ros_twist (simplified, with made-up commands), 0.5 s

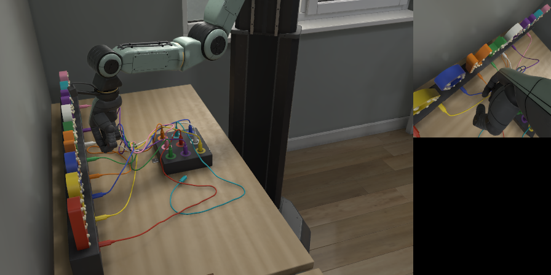R 577 -331 184, 40 38 -83, -54 -64 -55, 10, tips 23 36 129, 23 78 131, 8 52 90, -14 49 80. Base. Camera 1432 187 840, -82 -22 -53, -26 97 -1

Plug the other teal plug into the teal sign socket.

twist: {linear: {x: -0.040, y: 0.041, z: 0.045}, angular: {x: 0.17, y: 0.06, z: 0.71}}
gripper: {position: 0.010}
thumb: {thumb_x: 0.000, thumb_y: 0.000, thumb_z: 0.000}
index: {index_x: 0.000, index_y: 0.000, index_z: 0.000}
middle: {middle_x: 0.000, middle_y: 0.000, middle_z: 0.000}
ring: {ring_x: 0.000, ring_y: 0.000, ring_z: 0.000}
cmd_vel: {linear: {x: 0.000, y: 0.000}, angular: {z: 0.000}}
